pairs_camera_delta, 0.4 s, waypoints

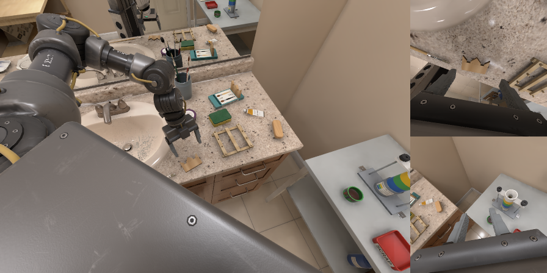R 541 75 391, 27 -18 95, 93 32 -20, 45. L -68 40 688, 22 73 65, 83 -49 27, 94. Base. Head 31 57. Camera 1549, 0 -54 -84

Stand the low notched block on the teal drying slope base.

R: position x=+1 y=+0 z=+0 rotation rx=+0.2 ry=+0.1 rz=+0.3 | L: position x=-5 y=+10 z=-2 rotation rx=-2.7 ry=-1.3 rz=-1.2 | base forward=+0 left=+0 turn_left=+0.0
